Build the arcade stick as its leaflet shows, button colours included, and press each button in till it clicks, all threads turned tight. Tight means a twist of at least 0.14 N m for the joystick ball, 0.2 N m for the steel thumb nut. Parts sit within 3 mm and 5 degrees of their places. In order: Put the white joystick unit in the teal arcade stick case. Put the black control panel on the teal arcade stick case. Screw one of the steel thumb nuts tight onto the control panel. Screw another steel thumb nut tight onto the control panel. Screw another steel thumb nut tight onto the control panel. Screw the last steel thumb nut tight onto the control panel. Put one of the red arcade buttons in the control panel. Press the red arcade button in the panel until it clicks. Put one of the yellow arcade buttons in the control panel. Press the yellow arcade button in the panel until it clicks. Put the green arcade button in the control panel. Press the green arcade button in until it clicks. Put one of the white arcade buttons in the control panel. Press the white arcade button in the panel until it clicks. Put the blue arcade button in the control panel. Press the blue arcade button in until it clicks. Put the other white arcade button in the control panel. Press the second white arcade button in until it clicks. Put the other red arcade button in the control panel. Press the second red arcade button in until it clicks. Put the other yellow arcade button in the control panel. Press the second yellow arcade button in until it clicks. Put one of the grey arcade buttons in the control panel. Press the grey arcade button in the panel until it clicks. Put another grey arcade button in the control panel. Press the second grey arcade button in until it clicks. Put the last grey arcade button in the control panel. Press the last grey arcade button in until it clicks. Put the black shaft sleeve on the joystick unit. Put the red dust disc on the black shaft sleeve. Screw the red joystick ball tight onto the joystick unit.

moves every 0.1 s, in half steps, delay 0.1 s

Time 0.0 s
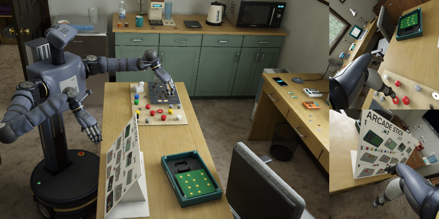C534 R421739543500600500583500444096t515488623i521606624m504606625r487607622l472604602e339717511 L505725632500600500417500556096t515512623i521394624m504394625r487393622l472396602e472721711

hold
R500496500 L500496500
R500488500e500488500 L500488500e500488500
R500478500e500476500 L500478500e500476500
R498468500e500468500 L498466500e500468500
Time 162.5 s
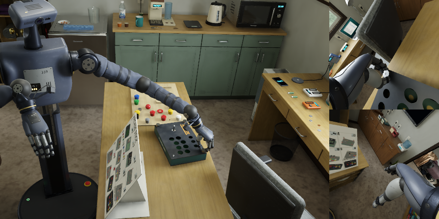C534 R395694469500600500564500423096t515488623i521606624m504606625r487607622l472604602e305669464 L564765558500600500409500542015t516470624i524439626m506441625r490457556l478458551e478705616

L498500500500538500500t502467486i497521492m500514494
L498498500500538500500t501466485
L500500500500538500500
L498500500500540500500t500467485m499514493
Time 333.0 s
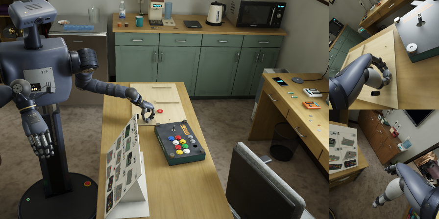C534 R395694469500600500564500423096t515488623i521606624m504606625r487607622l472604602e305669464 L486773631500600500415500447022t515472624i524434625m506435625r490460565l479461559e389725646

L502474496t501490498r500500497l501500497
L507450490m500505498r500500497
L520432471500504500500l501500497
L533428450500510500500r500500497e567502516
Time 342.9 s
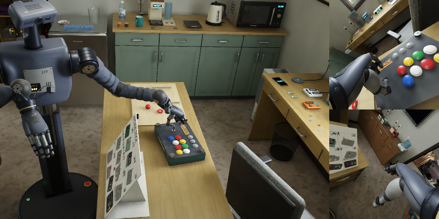C534 R395694469500600500564500423096t515488623i521606624m504606625r487607622l472604602e305669464 L525757596501600500404500471021t516479607i517430608m506457574r490460566l478461560e439728638

L410516571502474502500e402508526
L410514571502474500500e400502524
L412514571500474500500e400494524
L412514571500474502500e407472538
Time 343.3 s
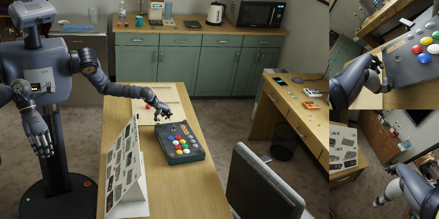C534 R395694469500600500564500423096t515488623i521606624m504606625r487607622l472604602e305669464 L506760612501600500412500453017t517477606i517432608m506457574r490460566l478461560e418730644

L412514571500472502500t499503500i500501500e406464534
L412516571500472502500t499501500i500504499m500500499r500500499l500499499e399472516
L412518569500472500500t500499500i499500500m500499500r500500501l501500500e396478500
L416524565500474500500t501496500i500499500e407464506
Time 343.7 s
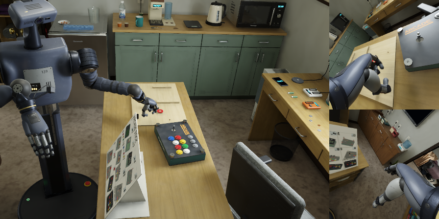C534 R395694469500600500564500423096t515488623i521606624m504606625r487607622l472604602e305669464 L488763627500600499423500436019t516478606i517433608m506457574r490460566l478461560e397724650

L424530559502476502500t501499500i500499500m500500501r500500501e430446524
L447534543500484502500t500498499i500503499m500500499r500500499l500500499e460446530
L470536526500494500500t500498500i499500500m500501500r500500499l500499500e482460525
L487524511t500497499i500502499l500500499e495478516
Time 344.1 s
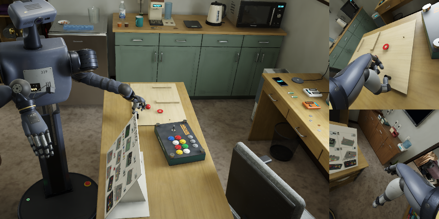C534 R395694469500600500564500423096t515488623i521606624m504606625r487607622l472604602e305669464 L472769639500600500434500425016t517476606i517433607m506456574r490460566l479461560e381715654

Lt500499501i500498501m500500501l500500501
hold
hold
L500512500t500496500i500504500e509492509
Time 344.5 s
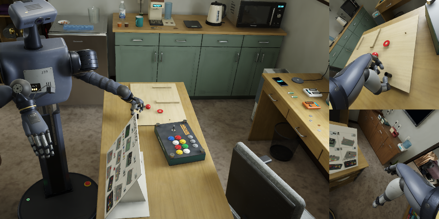C534 R395694469500600500564500423096t515488623i521606624m504606625r487607622l472604602e305669464 L471772641500600500435500424014t517474607i517433608m506457574r490460566l479461560e381712656

L500524500t500495500i500505500e517488515
L500526500i500505500e513492511
L500520500i501505500e506502500
L500512500t501498500i501505500
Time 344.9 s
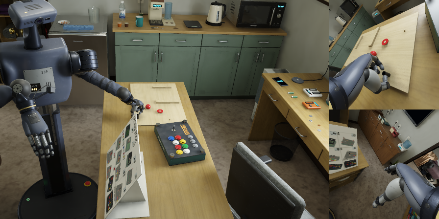C534 R395694469500600500564500423096t515488623i521606624m504606625r487607622l472604602e305669464 L471776640500600500435500424008t517470607i518437608m506457574r490460566l479461560e383710658

Li501505500
Lt500498500i500505500
L500500500t500500499i500501499
Lt500499498i500502498m500500499r500500499l500500499
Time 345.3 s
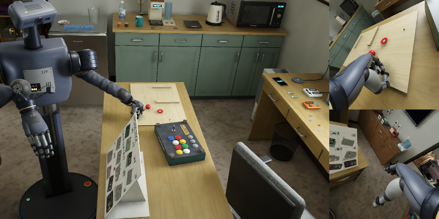C534 R395694469500600500564500423096t515488623i521606624m504606625r487607622l472604602e305669464 L471777640500600500434500424004t518468607i518442609m506457574r490460566l479461560e383711657

Lt500498498i500503498m500500497r500500497l501500497
L500496500t500496498
L504478496t500497499i501504499m500500497r500500497
L513456491m500500497r500500497l500500497
